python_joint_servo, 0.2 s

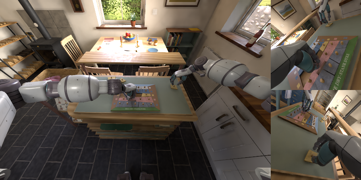R joints 80 54 -81 68 121 -63 -77, 744 -378 67, 1 5 -100, 22 97 5, 27, tips 21 35 153, 33 81 155, 9 81 155. L joints 83 46 -96 120 34 -51 56, 587 29 70, 5 -4 -100, -82 57 -7, 0, tips 21 -47 153, 33 -65 155, 9 -69 154. Torso joints 546. Base. Head 0 49. Camera 136 0 663, 66 0 -75, 0 -100 0
right.servo_j([1.393, 0.940, -1.407, 1.188, 2.111, -1.103, -1.345])
right.gripper.move(0.027)
right.move_thumb(0.021, 0.035, 0.153)
right.move_index(0.033, 0.081, 0.155)
right.move_middle(0.009, 0.081, 0.155)
left.servo_j([1.442, 0.809, -1.681, 2.091, 0.602, -0.897, 0.978])
left.gripper.move(0.000)
left.move_thumb(0.021, -0.047, 0.153)
left.move_index(0.033, -0.065, 0.155)
left.move_middle(0.009, -0.069, 0.154)
torso.move(0.546)
base.move(0.000, 0.000, 0.000)
head.move(0.002, 0.850)

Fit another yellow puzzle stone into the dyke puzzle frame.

right.servo_j([1.384, 0.936, -1.405, 1.184, 2.109, -1.097, -1.351])
right.gripper.move(0.022)
right.move_thumb(0.021, 0.038, 0.153)
right.move_index(0.033, 0.077, 0.155)
right.move_middle(0.009, 0.078, 0.155)
left.servo_j([1.377, 0.849, -1.652, 2.115, 0.464, -0.822, 1.023])
left.move_thumb(0.022, -0.053, 0.151)
left.move_index(0.033, -0.063, 0.154)
left.move_middle(0.009, -0.066, 0.153)
head.move(0.001, 0.848)
